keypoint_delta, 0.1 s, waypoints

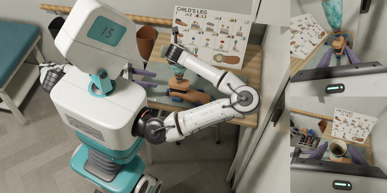R 85 941 952, 12 68 72, 99 0 -17, 90. L -37 1127 951, 93 37 5, 6 0 -100, 56. Base. Camera 1285, -6 80 60, 100 7 0

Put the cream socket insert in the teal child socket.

R485464420502500501502500499 L500499500501501499501501499 B500500500
